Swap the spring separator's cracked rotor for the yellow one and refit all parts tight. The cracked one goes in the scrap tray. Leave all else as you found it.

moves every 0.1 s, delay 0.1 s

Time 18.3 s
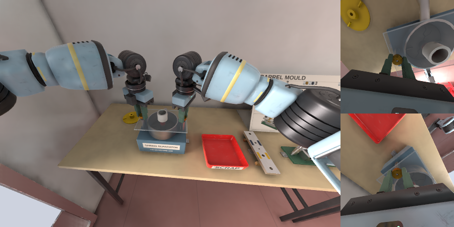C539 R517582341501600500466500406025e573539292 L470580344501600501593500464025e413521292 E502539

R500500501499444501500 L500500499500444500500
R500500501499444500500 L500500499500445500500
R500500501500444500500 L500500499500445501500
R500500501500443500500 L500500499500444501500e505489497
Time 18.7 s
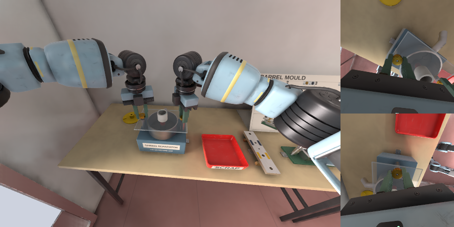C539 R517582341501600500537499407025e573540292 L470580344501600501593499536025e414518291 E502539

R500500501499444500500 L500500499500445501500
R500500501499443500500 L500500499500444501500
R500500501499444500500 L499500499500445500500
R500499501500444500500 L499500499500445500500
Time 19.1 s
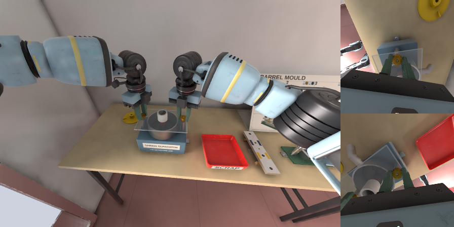C539 R517582341501600500597499476025e573540292 L470580344501600501525499597025e416513290 E502539

R500499501500444500500 L500500499500445501500e508488496
R500499501500456500500 L500500499499457501500
R500500501500478500500 L499500499499479501500
L499500499500494500500
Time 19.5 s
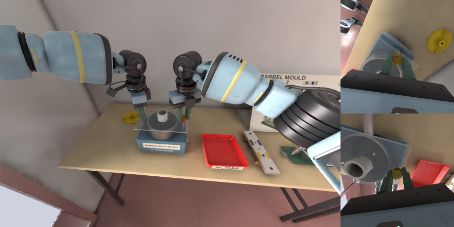C539 R517581341501600500591499540025e573540292 L470580344501600501461499592025e418510289 E502539

hold
hold
R500500501500500500511 L500500499500501500511
hold
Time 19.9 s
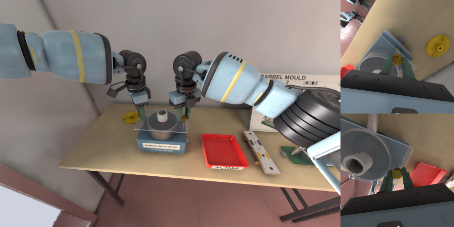C539 R517581341501600500589499545026e573540292 L470580344501600501456499590025e418510288 E502539

hold
hold
R501500500500512500500 L500500500500513500500
R500500500500534500500 L500500500499535500500
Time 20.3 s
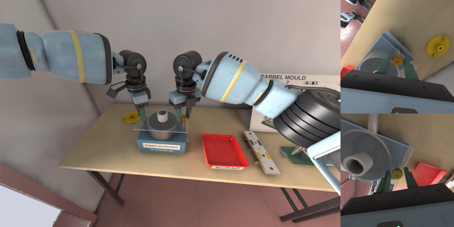C539 R517581341501600500590499543036e573540292 L470580344501600501458499591036e418510289 E502539

R500500500500550500500 L500501500499550500500
R500500500500555500500 L499501500500555500500
R500500500500555500500 L500500500500555500500e495508502
R500500500500556500500 L500499500500556500500
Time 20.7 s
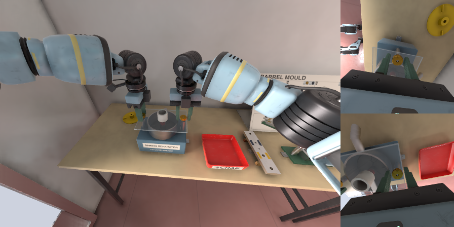C539 R517581341501600500598499482036e573540292 L470580344500600501520499598036e416514290 E502539

R500500500500556500500 L500500500500556500500
R500500500501556500500 L500501500500556499500
R500500500501556500500 L500500500500556499500e497506502
R500500500500555500500 L500500500500555500500
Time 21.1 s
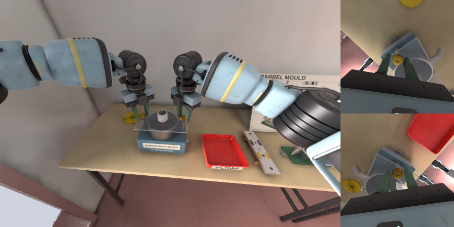C539 R517581341501600500552499415036e573540292 L470580344501600501586499551036e414518291 E502539

R500500500500555500500 L501500500500555500500
R500500500500556500500 L500500500500555500500
R500500500500556500500e502496499 L499499500500556500500
R500500499500555500500 L500500500500556500500
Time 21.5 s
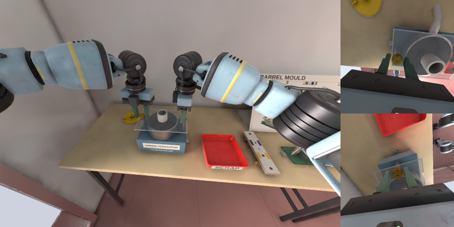C539 R517582341501600500462500408036e573539292 L470580344500600501592500460036e413522292 E502539

R500499500500556499500 L500500500500556500500e499504501
R500500500500556499500 L500500501500556500500
R500500500501555500500 L500500500499555500500
R500500500501556500500 L500501500499556500500
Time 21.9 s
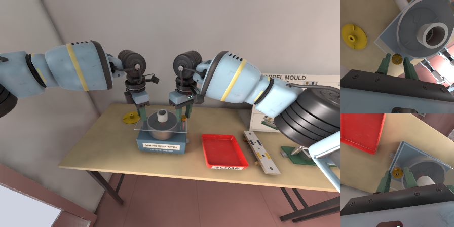C539 R517581341501600500406501466036e573539292 L470580344500600501531501405036e412524293 E502539

R500500500500555500500 L500500500500555499500
R500500500500555500500 L500500500500555499500e500504502
R500500500500556500500 L500500500500556500500
R500501500500556500500 L500500500500556500500
